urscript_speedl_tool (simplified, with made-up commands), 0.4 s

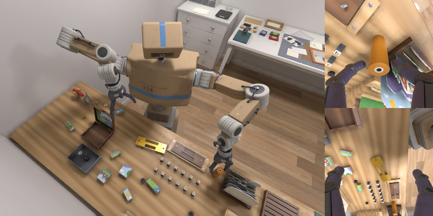R -187 701 492, 14 98 -14, 69 0 72, 126, tips 0 -74 146, 0 74 147. L 322 855 214, 9 94 -33, 97 0 26, 49, tips 0 33 146, 0 -33 146. Base. Camera 945, 2 81 58, 100 -3 0

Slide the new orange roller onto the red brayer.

right: speedl(in_tool([0.001, 0.001, 0.000, 0.00, 0.00, 0.00]), a=5)
right: rq_move(0)
right: set_thumb([0.000, 0.000, 0.000])
right: set_index([0.000, 0.000, 0.000])
left: speedl(in_tool([0.001, 0.001, 0.005, -0.01, 0.00, 0.00]), a=5)
left: rq_move(187)
left: set_thumb([0.000, -0.018, 0.001])
left: set_index([0.000, 0.018, 0.000])
set_base([0.000, 0.000, 0.000])
